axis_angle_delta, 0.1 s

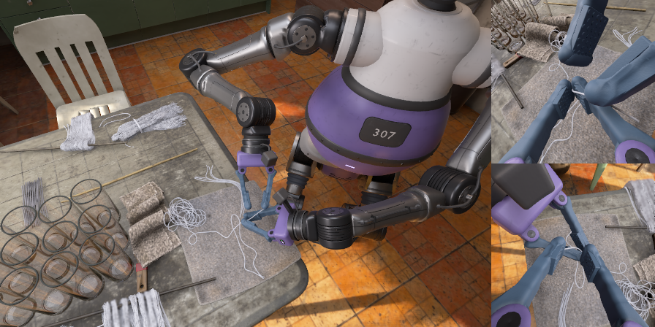R 442 -279 156, 67 22 -71, 31 -95 0, 22. L 468 -289 104, -6 -87 -48, -100 7 0, 0. Camera 757 -228 725, -59 -15 -80, -27 96 2

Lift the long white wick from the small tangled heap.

right position: 0.0 -0.1 0.1
left position: 0.0 0.0 0.0
